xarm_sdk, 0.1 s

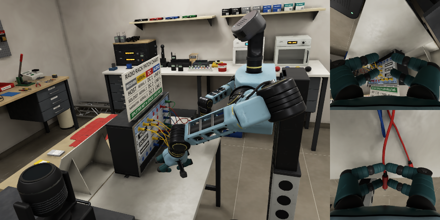R 318 -225 856, 1 0 -100, 0 -100 0, 0, tips 19 -6 109, 19 8 109, -19 11 108, -19 -12 108. L 315 363 1045, 34 -43 -84, 79 61 1, 21, tips 19 18 109, 19 -19 109, -19 -19 109, -19 19 109. Base. Camera 15 1094 1607, 36 -85 -38, -93 -36 -8
right.set_servo_cartesian([317.9, -225.5, 856.1, 179.8, -0.7, -0.3])
right.set_gripper_position(0)
right.move_thumb(18.6, -6.5, 108.9)
right.move_index(18.6, 7.8, 108.8)
right.move_middle(-18.6, 11.4, 107.8)
right.move_ring(-18.6, -11.6, 107.9)
left.set_servo_cartesian([315.2, 363.1, 1045.2, 179.6, 33.0, 127.7])
left.set_gripper_position(158)
left.move_thumb(18.6, 18.4, 109.1)
left.move_index(18.6, -18.6, 108.9)
left.move_middle(-18.6, -18.8, 108.9)
left.move_ring(-18.6, 18.7, 108.7)
base.move(0.0, 0.0, 0.0)

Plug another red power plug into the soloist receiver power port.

right.set_servo_cartesian([324.0, -179.0, 893.7, 179.9, 0.0, 29.8])
right.set_gripper_position(3)
right.move_thumb(18.6, -1.1, 105.4)
right.move_index(18.6, -0.4, 103.3)
right.move_middle(-18.6, 5.8, 104.6)
right.move_ring(-18.6, -5.9, 104.6)
left.set_servo_cartesian([315.3, 363.3, 1045.0, 179.6, 33.0, 127.6])
left.set_gripper_position(156)
left.move_thumb(18.6, 18.2, 109.0)
left.move_index(18.6, -18.6, 108.8)
left.move_middle(-18.6, -18.1, 108.7)
left.move_ring(-18.6, 18.7, 108.6)
